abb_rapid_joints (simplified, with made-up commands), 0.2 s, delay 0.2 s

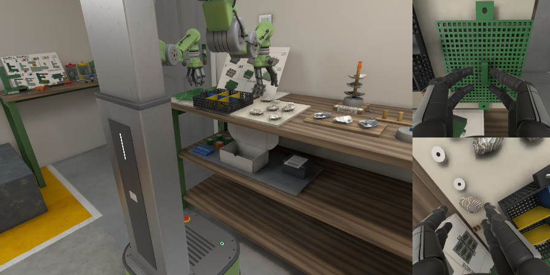R joints -18 26 39 39 132 131 1, 601 -34 903, -1 -1 -100, -86 51 0, 66, tips 19 -69 147, 18 13 157, -18 8 156, -18 -67 147. L joints 21 0 57 51 53 -139 -60, 514 363 889, 0 0 -100, 4 100 0, 30, tips 18 23 146, 18 -23 146, -18 -23 146, -18 23 147. Torso joints 724. Base. Camera -502 -716 1180, 65 65 -40, 69 -72 -6
T_ROB_R: MoveAbsJ [-17.6,25.6,39.0,39.0,132.0,130.9,0.7], v10, fine, tool0;
T_ROB_R: g_MoveTo 66.2;
T_ROB_R: Set_thumb [18.6,-68.8,146.8];
T_ROB_R: Set_index [18.4,13.5,156.7];
T_ROB_R: Set_middle [-18.4,7.9,155.6];
T_ROB_R: Set_ring [-18.4,-67.1,146.8];
T_ROB_L: MoveAbsJ [21.0,0.3,56.9,51.1,53.3,-138.9,-59.8], v10, fine, tool0;
T_ROB_L: g_MoveTo 29.9;
T_ROB_L: Set_thumb [18.3,23.3,146.2];
T_ROB_L: Set_index [18.4,-22.6,146.2];
T_ROB_L: Set_middle [-18.4,-22.8,146.4];
T_ROB_L: Set_ring [-18.4,22.6,146.8];
Set_torso [723.8];
Set_base [0.0,0.0,0.0];

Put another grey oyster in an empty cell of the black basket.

T_ROB_R: MoveAbsJ [-18.3,28.7,33.0,40.6,133.9,128.3,17.1], v150, fine, tool0;
T_ROB_R: g_MoveTo 66.8;
T_ROB_R: Set_thumb [18.6,-69.2,145.9];
T_ROB_R: Set_index [18.4,16.2,157.0];
T_ROB_R: Set_middle [-18.4,11.6,156.2];
T_ROB_R: Set_ring [-18.4,-66.5,146.8];
T_ROB_L: Set_thumb [18.3,22.6,145.6];
T_ROB_L: Set_index [18.4,-22.9,146.2];
T_ROB_L: Set_middle [-18.4,-23.1,146.4];
T_ROB_L: Set_ring [-18.4,22.9,146.9];
Set_base [-0.1,0.0,0.0];
